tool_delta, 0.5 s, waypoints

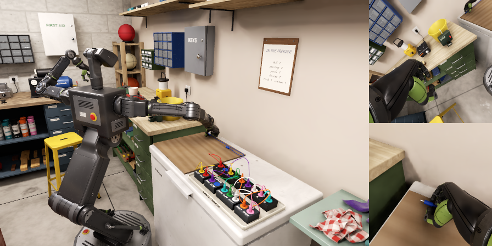R 185 681 1589, -21 91 36, 86 0 51, 8, tips 17 30 106, 18 63 108, 6 43 74, -10 41 66, -21 39 60. L -685 314 1724, -1 100 1, -86 -1 -51, 11, tips 18 -28 106, 17 -66 108, 6 -43 74, -10 -40 66, -21 -39 59. Base. Camera 686, 0 34 94, 100 0 0

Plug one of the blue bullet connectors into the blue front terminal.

R499501499500500500495t500500500i501492500m500500500r500500500l501500499 L500500500500500500501t500500500i500500500m499500501r500500500l499500500 B500500500
